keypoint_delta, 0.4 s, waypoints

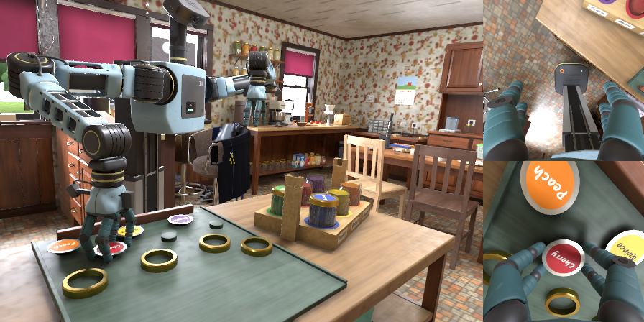R -256 312 610, 0 100 0, 20 0 98, 51, tips 19 -33 131, 19 34 131, -19 34 131, -19 -34 131. L 55 81 1196, 0 100 0, -27 0 -96, 112, tips 19 66 131, 19 -66 131, -19 -66 131, -19 66 131. Base. Camera 340, 1 19 98, 100 -5 0

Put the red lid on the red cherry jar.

R612448578509499502491500495t500502500i500499500m500499500r500500500 L500500500500500500500500500
